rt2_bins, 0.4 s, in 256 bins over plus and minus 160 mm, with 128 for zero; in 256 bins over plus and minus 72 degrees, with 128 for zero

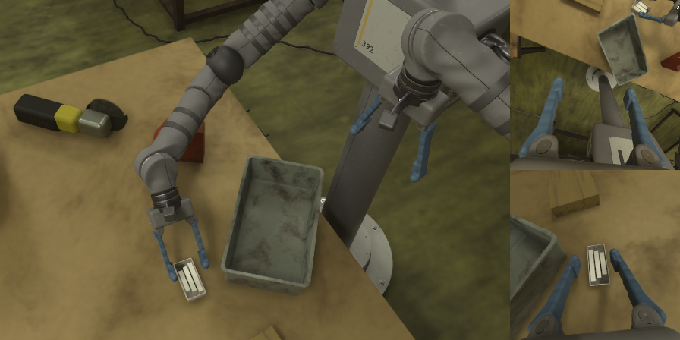R 671 14 777, 17 71 -68, 97 -24 -1, 62. L 358 211 1192, 0 0 -100, 6 -100 0, 124. Camera 954 470 1898, -42 -42 -80, -77 63 8

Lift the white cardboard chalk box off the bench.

0 128 127 111 128 128 127 127 128 128 128 128 128 128 0
